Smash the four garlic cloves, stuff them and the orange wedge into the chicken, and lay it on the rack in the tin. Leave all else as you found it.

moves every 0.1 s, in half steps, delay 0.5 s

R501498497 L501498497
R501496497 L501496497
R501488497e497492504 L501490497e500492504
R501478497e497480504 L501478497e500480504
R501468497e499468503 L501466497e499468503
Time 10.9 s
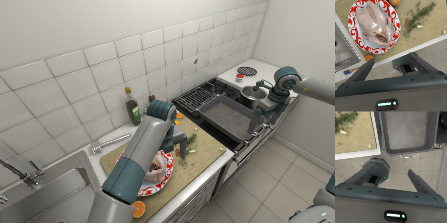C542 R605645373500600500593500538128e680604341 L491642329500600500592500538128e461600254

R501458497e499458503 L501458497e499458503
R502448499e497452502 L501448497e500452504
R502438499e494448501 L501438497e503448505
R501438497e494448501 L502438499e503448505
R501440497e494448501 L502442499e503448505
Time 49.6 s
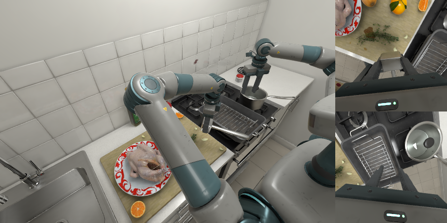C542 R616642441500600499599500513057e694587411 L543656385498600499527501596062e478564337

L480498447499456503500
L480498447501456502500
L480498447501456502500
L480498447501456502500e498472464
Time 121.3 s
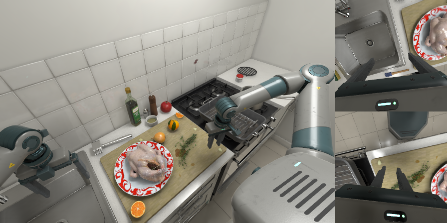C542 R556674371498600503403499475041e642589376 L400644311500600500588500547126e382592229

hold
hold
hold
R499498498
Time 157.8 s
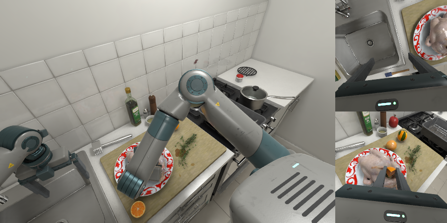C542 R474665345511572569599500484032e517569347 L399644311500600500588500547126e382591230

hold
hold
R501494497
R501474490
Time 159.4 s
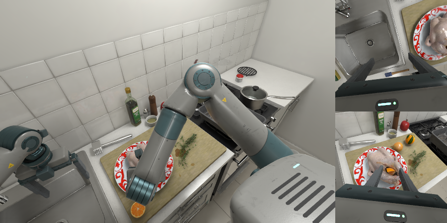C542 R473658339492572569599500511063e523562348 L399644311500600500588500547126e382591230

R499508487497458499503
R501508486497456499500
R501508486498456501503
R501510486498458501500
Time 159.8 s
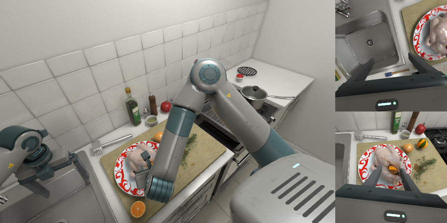C542 R472660337474573564593500538070e527562352 L399644311500600500588500547126e382591230

R501510486497460499500
R501508486499464498500e537510534
R502506487500468500504e534506529
R503504489500474500500
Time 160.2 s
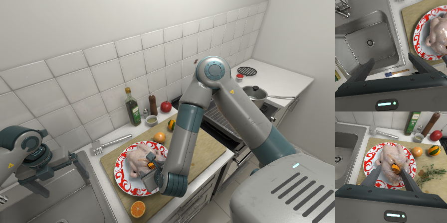C542 R472662334459573554579500561076e534563359 L399644311500600500588500547126e382591230

R504502491498480501500
R503502494498488501500
hold
hold
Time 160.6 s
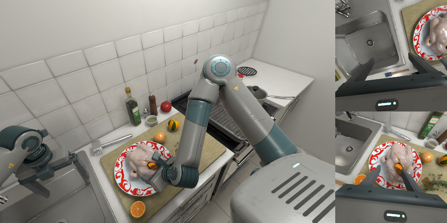C542 R471664332447574541562500579080e540565365 L399644311500600500588500547126e382592230

hold
R492512507502500499500
R481526515
R476534518
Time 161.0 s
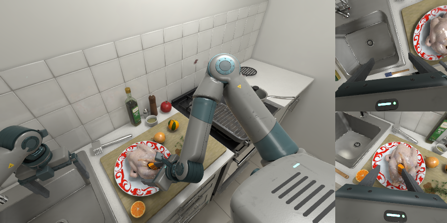C542 R471665331442574535552501585080e544566368 L399644311500600500588500547126e382592230

R478530514
R484520509500500500500
R488516507499498498500
R493510504493494492500
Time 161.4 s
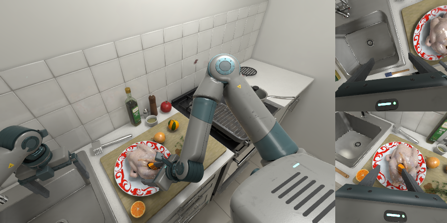C542 R470666331443574535552500585080e542568368 L399644311500600500588500547126e382592230

R495508503490490485500
R498504501486488478500
R503500498484484475500e536466498
R505494497482482471500
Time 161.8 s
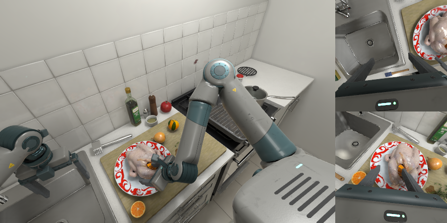C542 R468670333444574537553498585080e540570368 L400644311500600500588500547126e382592230

R509490495482480467500
R510486492481480465500
R509484491481482465500
R509484491483482469500
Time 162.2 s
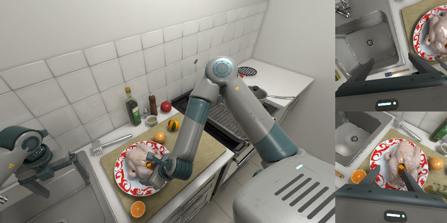C542 R468670333451582531549496587080e543565367 L399644311500600500588500547126e382592230

R510486492484484472500
R510488494489488476500
R510488494492490482500
R508492493496494489500
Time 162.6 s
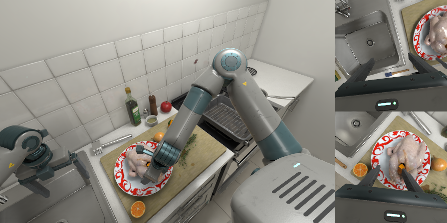C542 R469669333468593517539497592080e547560365 L399644311500600500588500547126e382591230

R504496495497498495500
R503498498
hold
hold
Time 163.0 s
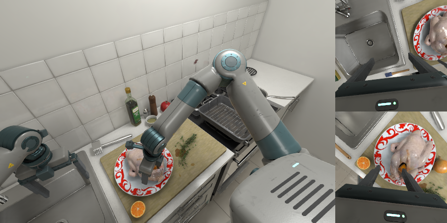C542 R470667332483598506530499595080e547563367 L399644311500600500588500547126e382591230

hold
R500516500
R498534501
R499544503e481524506
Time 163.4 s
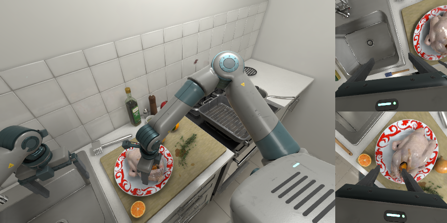C542 R471667331487599504528500596080e546564368 L399644311500600500588500547126e382591230

R500542504e482522505
R500536509e488522507
R500538516e494530515
R498534517e499532519
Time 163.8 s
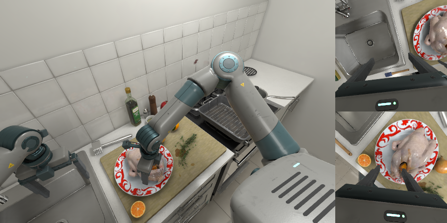C542 R470669332487599504529500596080e545565368 L399644311500600500588500547126e382591230

R499530514e502528520
R498512508e507518517
R499496503e514508513
R503498498e514506513
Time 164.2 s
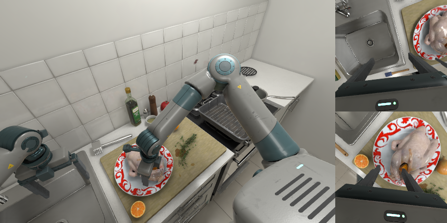C542 R470672332487599507529497596079e543566367 L400644311500600500588500547126e382591230

R507506492e509508511
R509520491e499514510
R505532493e492522511
R497536499e486530512
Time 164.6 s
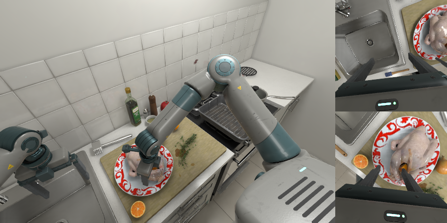C542 R470672333488599507529497596079e543566367 L399645311500600500588500547126e382592230

R491538505e485536515 L505500504
R490538508e493538520 L517500523500498500500
R491532505 L532502546500496500500
R495512503 L551502570500494500500e512474571
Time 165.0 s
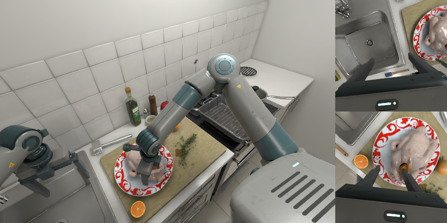C542 R470672333487599507529497596080e543565367 L399644311500600500588500547126e382591230

R498488501 L564502586500494500500e519466588
R503464498490498506500 L576498595500492500500
R510444494492502507513 L584496598500492500500
R520440491498510508500 L590494596502490499500
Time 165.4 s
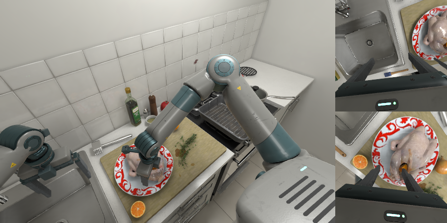C542 R470672333489599509530494595080e541566366 L403644314500600500588500548126e383590233

R525454491501520511514 L592496595502492499500e543476614
R525466495504530511500e526456481 L588506597502492499500e547482613
R525472500504534511517e525454475 L585518599502492499500e551490613
R527474503506538510500 L580534599503490501500
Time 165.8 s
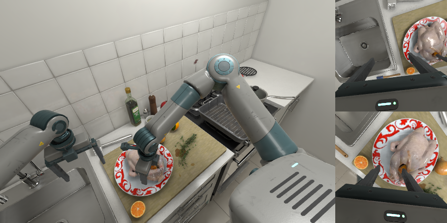C542 R469668333488599505530499595093e545564367 L414645331500600499586501552126e387585251

R528476505506538510504 L578544594503490501500
R530482504506538510500 L572548584503492501500
R530490501506536510500 L565546571502494499500
R528500501508534510500 L553538558502494499500
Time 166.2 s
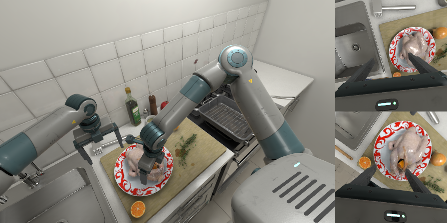C542 R473661332482598510545499589124e551556364 L430646348500600499583500556126e395581271

R523508501507530508500e490474466 L540530547e534514552
R521512500506526506500 L524518528
R516510500505520504500
R512506500504512503500
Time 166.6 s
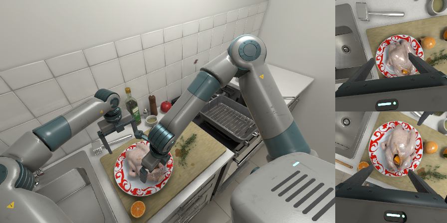C542 R478657333479596518565500576128e554548358 L443654364500600499579500561126e405583289

hold
hold
hold
R496500497499492498494
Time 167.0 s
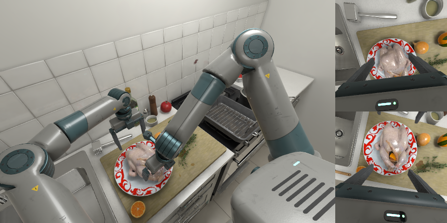C542 R482659334479594525577500564128e553543352 L448658370500600500578500562126e409585295

R491502496498484497486
R484502495496474493500
R480502497495468491490
R477502497492464490500
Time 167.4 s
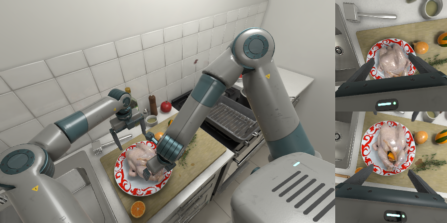C542 R482660334479594527578500562128e552543351 L448658370500600500578500562126e409585295

R476502497492462490491
R475502496491460489500e492544539
R475504496493460488491e487544535
R476502495494460490500e486544533
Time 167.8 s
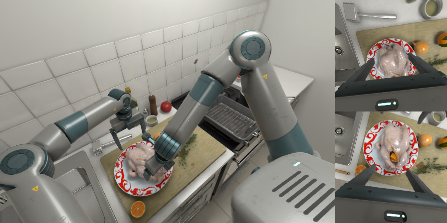C542 R479660333479595522569499573104e552546355 L448658370500600500578500562126e409585295

R476504495492462490494e485546531
R480512497493468492500
R485522497494474494500
R491536496498482497500
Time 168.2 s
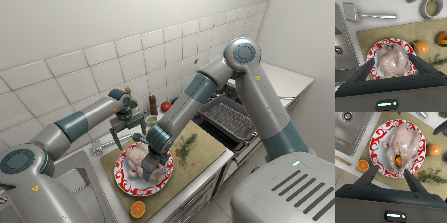C542 R475661333482598512549498587086e551554362 L448658370500600500578500562126e409585295

R495546496
R499548498
R500542500
R503526501
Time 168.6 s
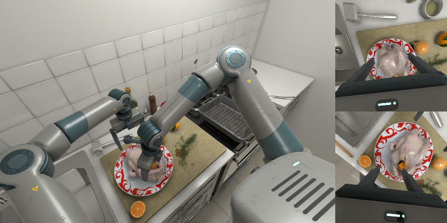C542 R471663333486599504529500596080e548561366 L448658370500600500578500562126e409585295

hold
R502512499
hold
R502510499
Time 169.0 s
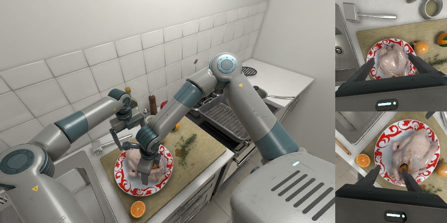C542 R469671332486599504525500597080e544566368 L448658370500600500578500562126e409585295

hold
hold
R503492498495500498500 L485494518
R505478497494502494500e505500502 L469492538
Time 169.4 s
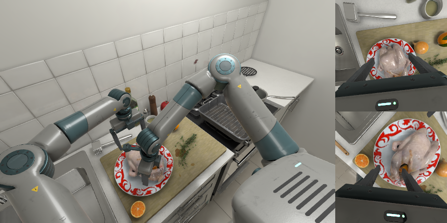C542 R470671332486599505526498597080e543566368 L448658370500600500578500562126e409585295

R505476497492504486500e496504500 L457490554
R507484496490506478500e480512497 L454488558
R508492493489508472500e464526497 L457486551501500502500
R510496492489508467500 L462490542
R510496492490508466500 L478494526
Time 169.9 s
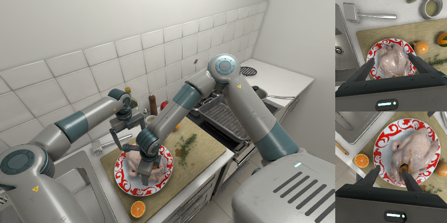C542 R470671332487599505526499597080e544566368 L447658372500600500578500562126e410586296

R509496491490506469500
R508498493494506476500
R506504494495504482500
R502512499499502489500
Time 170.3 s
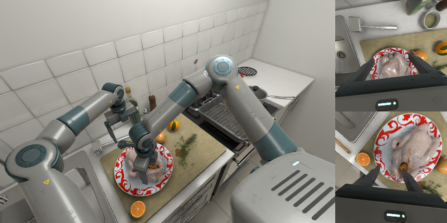C542 R470668332501600499530501596080e539568367 L438656382501600500578500562126e413588301

R497518504
R491514509499500498500
R486510512
R484508516
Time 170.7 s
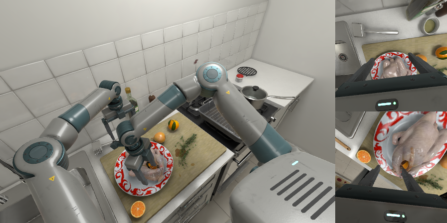C542 R471668331519598493533500594080e532573365 L436656385500600500578500562126e414588302

R485510515
R490508510
hold
L502498499
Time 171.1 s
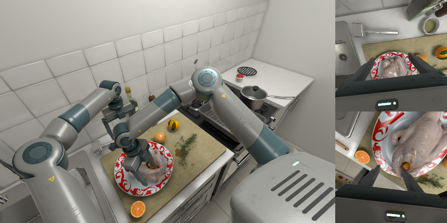C542 R470671332523597492534500594080e530576365 L436656384500600500578500562126e414588302

hold
hold
hold
R502508499500502500500e497504499
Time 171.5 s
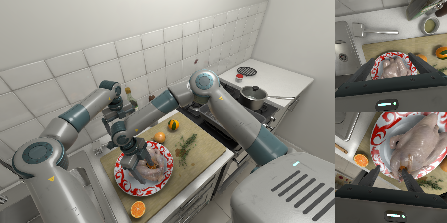C542 R467672334523597492534500594080e528578365 L436656385500600500578500562126e414588302

R500514500500504500500
R498518501
R498518501498504501500
R500514500
R503504501
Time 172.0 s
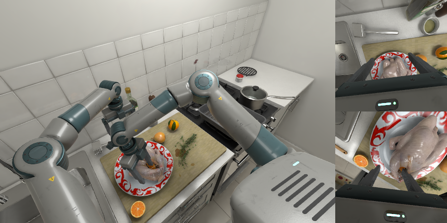C542 R467672334523597492534500594080e528578365 L436656385500600500578500562126e414588302

R506484499499500503500
R508462498500502504500
R507452496504506511500
R504454495508510518500e537452500
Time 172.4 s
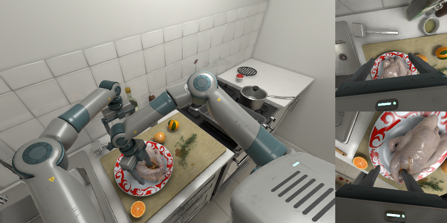C542 R466675334523597492536500593080e527579364 L436656384500600500578500562126e414588302

R503460496511512524500e542446497
R503460498512516525517
R513464499514520524500
R523468501514526524528 L505498497
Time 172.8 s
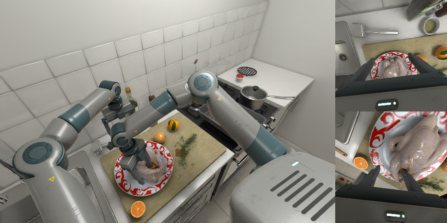C542 R467671334521597492537500593080e530576365 L436656385500600500578500562126e414588302

R532470500515530526500 L517496481
R537470500516532525512 L530494463
R540474498518532524500 L540496448
R538480499518530524500e540428453 L543502442
